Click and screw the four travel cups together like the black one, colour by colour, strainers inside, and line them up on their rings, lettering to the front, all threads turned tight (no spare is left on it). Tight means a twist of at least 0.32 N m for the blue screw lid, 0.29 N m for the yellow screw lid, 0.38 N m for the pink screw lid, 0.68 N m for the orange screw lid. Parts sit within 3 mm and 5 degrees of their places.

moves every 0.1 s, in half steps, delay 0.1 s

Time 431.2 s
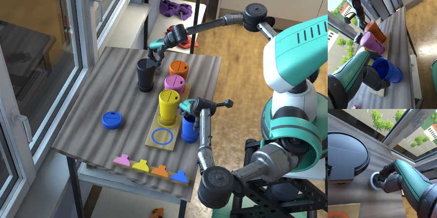C546 R506815626499600500417500556004t515536624i524557625m506554625r490540565l479539558e609756634 L543806529497600502526502403065t514492624i524411625m506411624r490457556l478458551e547756420

Rt501511497r500500497l500500498
R494502502m499495498l500500498
R494504502i499492498r500500497l500500498
Rr500500497l500501498
hold
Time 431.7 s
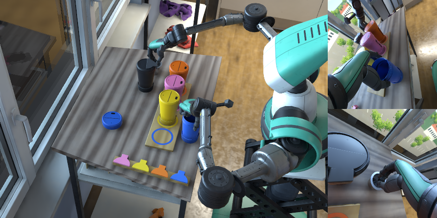C546 R505815627499600500417500556004t515537624i524557625m506553625r490540560l479539555e609756634 L543806529497600502526502403065t514492624i524411625m506411624r490457556l478458551e547756420

Ri498492497m500497499r500501498l500501498
L502526496
L501520497
Rt501511496m500498499r499501499l500501499 L499512498t503461492i499519499m500519498
L500506500t501488500i500506501m500506500
R498502501 L500500500t500501500i500499500m500499500
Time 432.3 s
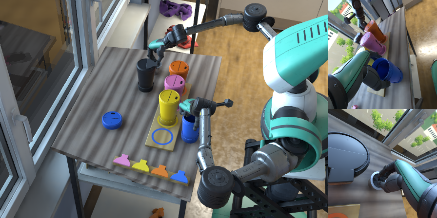C546 R505815627499600500417500556003t515537624i524557626m506552625r490541558l478541552e609756634 L543806529498600501526502403065t514492624i524411625m506411624r490457556l478458551e547755420

Ri498492497r500501499 L500500500t500501500i500499500m500499500
Lt500501500i500498500m500498500
Lt500501500i500498500m500498500
R500496500 Lt500505499i499494500m500494500r500501502l500501501
R499476496 Lt501511499i499490500m500489500r500502504l501502503
